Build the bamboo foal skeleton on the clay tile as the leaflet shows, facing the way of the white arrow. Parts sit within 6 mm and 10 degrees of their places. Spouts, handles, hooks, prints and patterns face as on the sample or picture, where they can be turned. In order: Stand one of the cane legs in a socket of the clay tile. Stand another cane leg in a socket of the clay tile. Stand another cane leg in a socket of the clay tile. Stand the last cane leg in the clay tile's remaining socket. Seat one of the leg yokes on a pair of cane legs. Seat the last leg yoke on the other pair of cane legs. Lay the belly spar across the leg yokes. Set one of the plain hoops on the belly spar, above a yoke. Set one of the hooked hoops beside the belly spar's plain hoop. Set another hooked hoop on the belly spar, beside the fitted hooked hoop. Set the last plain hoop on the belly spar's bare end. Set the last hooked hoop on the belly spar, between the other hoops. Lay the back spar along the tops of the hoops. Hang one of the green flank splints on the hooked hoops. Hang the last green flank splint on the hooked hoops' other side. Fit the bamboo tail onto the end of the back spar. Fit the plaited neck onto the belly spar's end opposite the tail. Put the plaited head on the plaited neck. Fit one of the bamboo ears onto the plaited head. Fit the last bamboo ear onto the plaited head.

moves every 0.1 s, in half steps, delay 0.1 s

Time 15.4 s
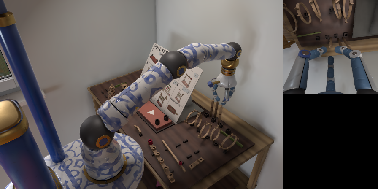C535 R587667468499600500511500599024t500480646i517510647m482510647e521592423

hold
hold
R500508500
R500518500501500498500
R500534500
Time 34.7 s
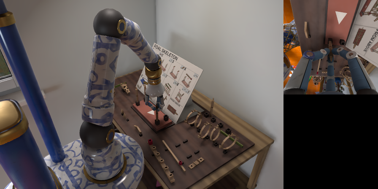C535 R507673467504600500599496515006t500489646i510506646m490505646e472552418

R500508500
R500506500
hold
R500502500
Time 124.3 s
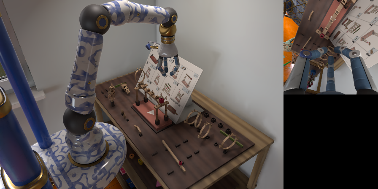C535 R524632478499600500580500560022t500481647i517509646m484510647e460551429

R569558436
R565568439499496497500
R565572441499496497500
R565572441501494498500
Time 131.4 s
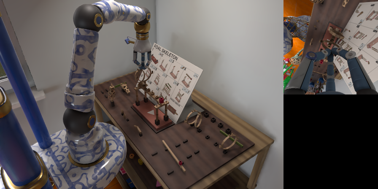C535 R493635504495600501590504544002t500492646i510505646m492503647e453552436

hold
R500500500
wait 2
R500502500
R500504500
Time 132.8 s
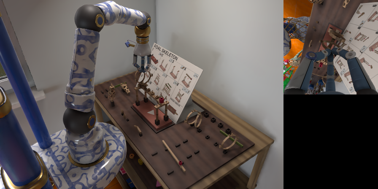C535 R492639504494600501590505544002t500493646i510505646m492503647e453553437

hold
R502498501500500500500
R500498500
hold
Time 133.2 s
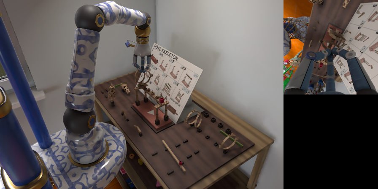C535 R492639504494600501590505544002t500492646i510505646m492503647e454553437

hold
Rt500505497
R500500500t500509495i488493493m512493493
R500504500t500513492i483490489m517490489
R501506498
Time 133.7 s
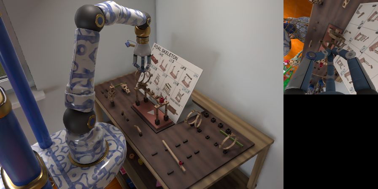C535 R492639504494600502590505544002t500493646i510505646m492503647e454553437

R501506498
R500508500m516494489
R500512500t500512494m517494490
R500514500
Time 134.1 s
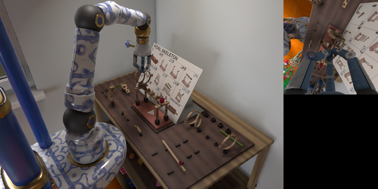C535 R492640504494600502590505544000t500494645i509505646m493501646e454553437

R503514499
R503516499
R500518500
R500518500
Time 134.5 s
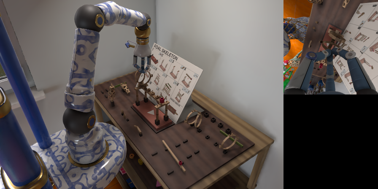C535 R492640504494600502590505544000t500494645i509505646m493501646e454553437

R502520501i484489489m517495490
Ri483491489m518493488
hold
R502500501
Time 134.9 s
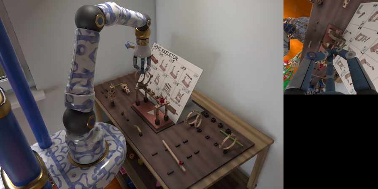C535 R492641504494600502590505544000t500494645i509505646m493501646e454553437

hold
hold
hold
hold
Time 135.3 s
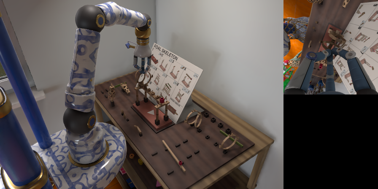C535 R493641504494600502590505544000t500494646i510505646m493501646e454553437

hold
Rt500513492i481490487m520492487
R499502497
R499504496i480489487
R501506496
R503508499
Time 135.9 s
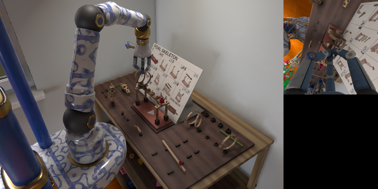C535 R492641504494600502590505544000t500494645i509505646m493501646e454553437

R502510501
R500514500
R500516500
R502518501
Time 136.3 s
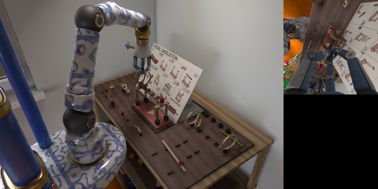C535 R492641504494600502590505544000t500494645i509504646m493501646e454553437

R502520501
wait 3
R502516501t500513492m521491486
R502518501t500514491i480489486m521491485
R503520499
Rt500514492
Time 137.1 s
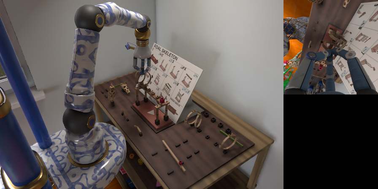C535 R492642504494600503590504544000t500494645i509504645m493501646e454553437

R502520501
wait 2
R504514501t500507496i489494494m511495493
R502508501t500500499i499500500m501500500
R502508501t500499500i501501500m499501500
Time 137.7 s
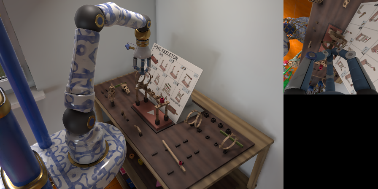C535 R492642504494600503590504544000t500494645i509504645m493501646e454553437

R502506501t500499500i501501500m499501500
Rt500498500i501501499m499501499
Rt500497500i502501500m498502500
Rt500490501i507505501m492507500
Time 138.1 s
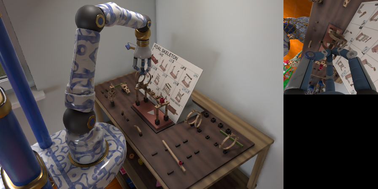C535 R492642504494600502590505544004t500492644i511505645m490502646e454553437

R500504500t500488502i508506501m493508500
Rt500487502i507505501m495506500
Rt500490502i501501501m498503501
Rt500492502i500500501m498502501
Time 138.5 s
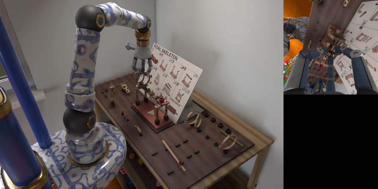C535 R492643504494600502590505544025t500479646i519511646m484509646e454553437

hold
hold
Rt500499500
Rt500501500
Rt500503500
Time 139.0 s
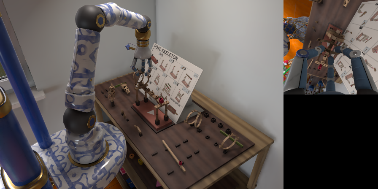C535 R492643504494600502590505544030t500473648i519510647m482510647e454553437

Rt500504499
Rt500504499
Rt500503499
Rt500502500
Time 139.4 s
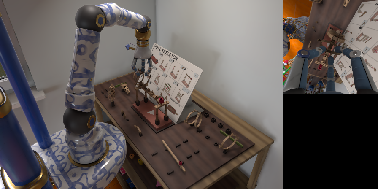C535 R492643504494600502590505544027t500477647i519510647m482510647e454553437

Rt500502500
Rt500500501i499500500
Rt500502499i495498498m504498498
R502500501t500501500i499500500m501500500
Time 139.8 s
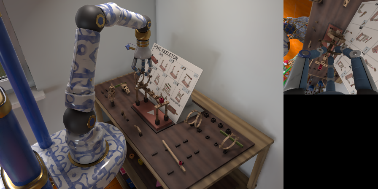C535 R492643504494600502590505544025t500480646i519510647m482510647e454553437

R506500502
R507498504
R507498504m499500500
R507498504i499500500m500499500
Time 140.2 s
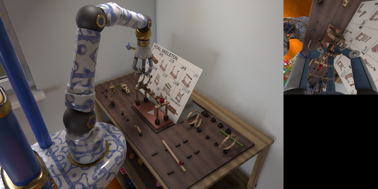C535 R493643504494600502590505544023t500481646i517510647m483510647e454554438

R506494502
R505488504
R503484503
R502484501
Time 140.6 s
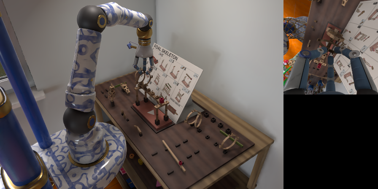C535 R495641505494600502590505544022t500480646i516510647m483509646e455554438

R500486500
R500488500
hold
hold
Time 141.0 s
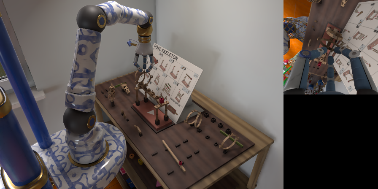C535 R495638505494600502590505544022t500480646i516510647m483509646e455554438

R500498500
hold
hold
R501500498
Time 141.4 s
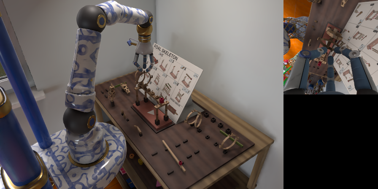C535 R495638505494600502590505544022t500480646i516510647m483509646e455554438

R504494495
R509486490
R524484478
R541486463
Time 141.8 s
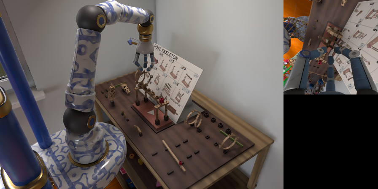C535 R496636504494600502590505544022t500480646i516510647m483509646e455553437

R559492445
R569498434498502499500
R577500430499502497500
R579500428
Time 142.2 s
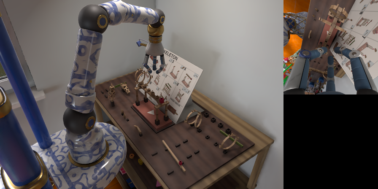C535 R509635492494600501590505543022t500480646i516510647m483509646e458552433

R580500427
R577500428499500497500
R577500428
R578500426499500497500
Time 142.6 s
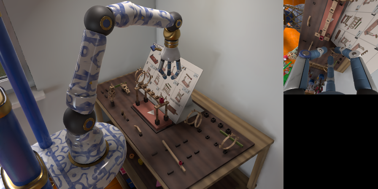C535 R526635477495600501590504543022t500481646i516510647m483509646e463553430

R580500427499500497500
R580500427
R577506428499502497500
R577516428
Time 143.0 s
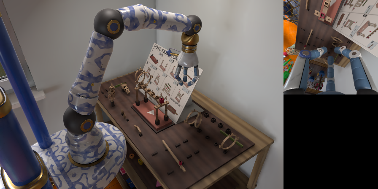C535 R543635461496600501590503543022t500481646i516510647m483509646e470555428

R574532431499500496500
R571548434
R567558439
R564566443499502497500
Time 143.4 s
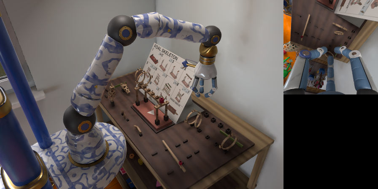C535 R558643447497600501590502543022t500481646i516510647m483509646e481560426

R564570443
R562568444499500496500
R562568444
R560568443
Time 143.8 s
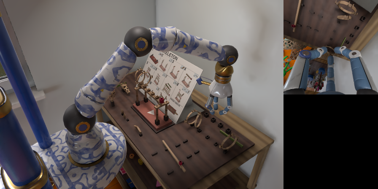C535 R571658434499600500591501542022t500481646i516510647m483509646e493569424

R556564448499500497500
R547554456
R532534472
R514516488
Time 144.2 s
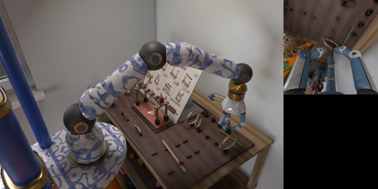C535 R582670424499600500591501542022t500481646i516510647m483509646e504581421

R505504497
hold
R500500500
R500500500
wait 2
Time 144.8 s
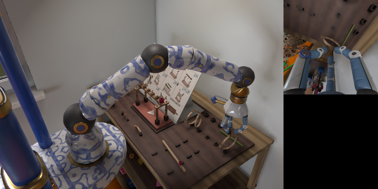C535 R584672423500600500591500542022t500481646i516510647m483509646e506583420

hold
R500508500
R498520499
R498534499
R499538502501500498500t500502500i498498500m502499500
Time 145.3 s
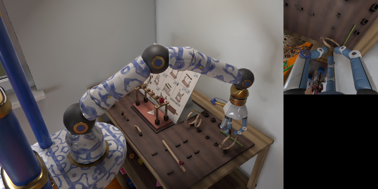C535 R583674423500600500591500542022t500481646i516510647m483509646e506583420

R500532500t500505500i496497500m504498500
R500520500i496497500m504498500
Rt500505500i495497500m504498500
Rt500505500i495497500m504498500
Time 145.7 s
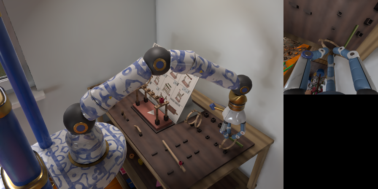C535 R583680423500600500591500542014t500485646i513507647m487507647e507585420

Rt500505500i495497500m504498500
Rt500505500i495497500m505498500
R500500500t500505500i495497500m505498500
Rt500505500i499499499m501500500
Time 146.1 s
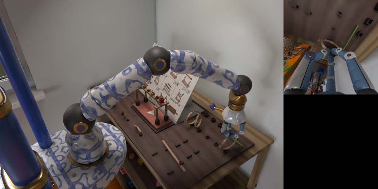C535 R583680423500600500591500542004t500490647i508505648m490506647e507585420

Rt500503498i495497496m504497497
Rt500505496i491494494m508495494
hold
Ri492495496m507496496
hold
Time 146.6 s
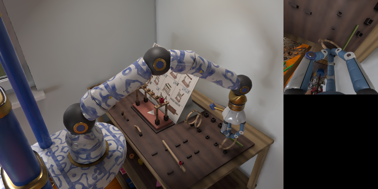C535 R583680423500600500591500542002t500491646i507504647m491505646e507585420

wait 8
R500496500
R500488500
R498466499
R495444503
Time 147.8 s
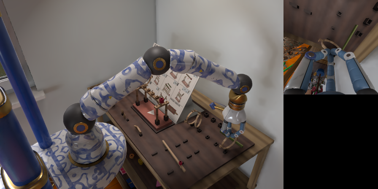C535 R583679423500600500591500542002t500491646i507504647m491505646e507585420

R483424514
R469414526
R454410540
R441416548e440442523
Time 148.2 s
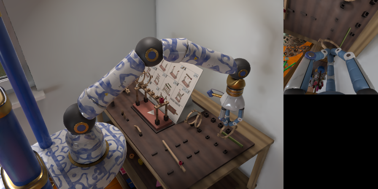C535 R579662427501600500591499542002t500491646i507504647m491505646e501577421

R435420553499498502500
R432422556
R432426556499498502500
R429432559499496502500
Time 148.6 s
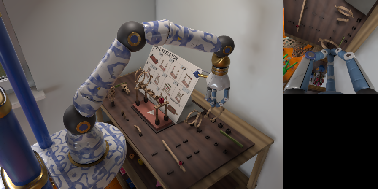C535 R566645438501600500590499543002t500491646i507504647m491505646e488565424

R426442563
R420458567501498503500
R417476570501498503500
R415490572499496502500
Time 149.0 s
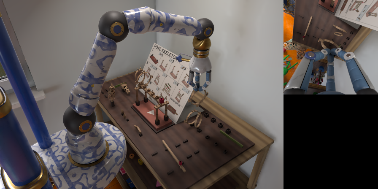C535 R549635452501600500589499545002t500491646i507504647m491505646e474556425

R415498572499496502500
R414500574
R414500574499498502500
R416498572499496502500
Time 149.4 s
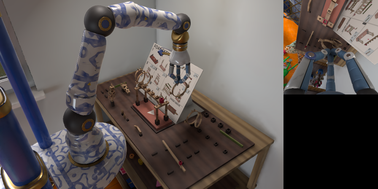C535 R533634465501600500588500547002t500491646i507504647m491505646e464552426

R417500570
R415500572502496501500
R416500572
R417498570
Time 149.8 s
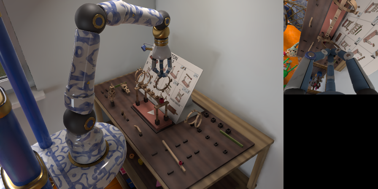C535 R513634483501600500587500549002t500491646i507504647m491505646e457550427

R429500559499498502500
R443504549
R465510531
R483514515502498501500
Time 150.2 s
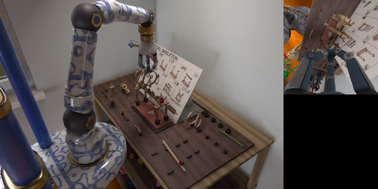C535 R499634495500600499587500550002t500491646i507504647m491505646e453550430

R494510505
hold
R500500500
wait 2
R500502500
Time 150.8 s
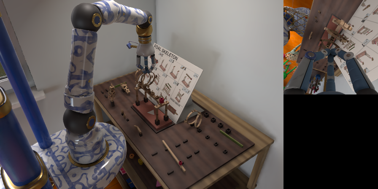C535 R498636496500600500586500551002t500491646i507504647m491505646e453550431

R500504500
R500506500
R500508500498502499500
R500510500
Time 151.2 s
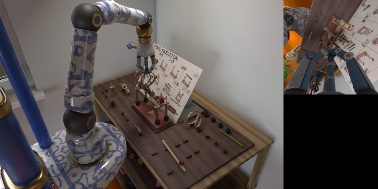C535 R498637496500600500586500551002t500491646i507504647m491505646e453550431

R499512502
R500512500
R500512500t500506497i493495496m506496497
R500512500
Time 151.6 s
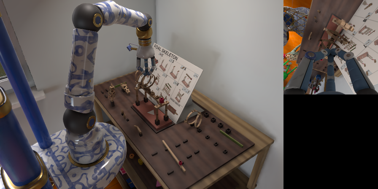C535 R498639496500600499587500550002t500491646i507504647m491505646e453551432

R500514500
R500498500
hold
hold
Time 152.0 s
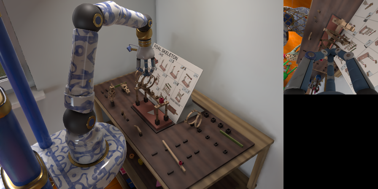C535 R498640496500600499587500550002t500491646i507504647m491504646e453551432

hold
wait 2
Rt500509495i490493493m510495494
R500502500t500514492i483490488m516491489
R498504499t500516491i481488486m519489487
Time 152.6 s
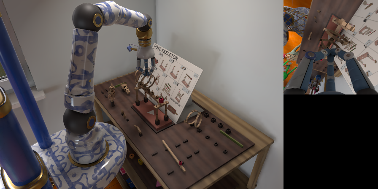C535 R498640496500600499587500550001t500491646i507503647m491504646e453551432

R498504499
R500506500i481488486
R500508500
R500510500
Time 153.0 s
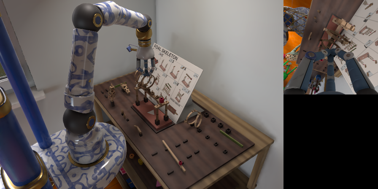C535 R497640496500600499587500550001t500492646i506503646m491504646e453551432

R500512500
R502514501
R502514501
R502514501
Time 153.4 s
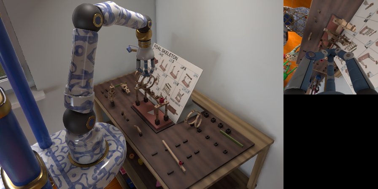C535 R497641496500600499587500550000t500492646i506503646m492504646e453551432

R502514501
R502514501
R500514500
R500516500
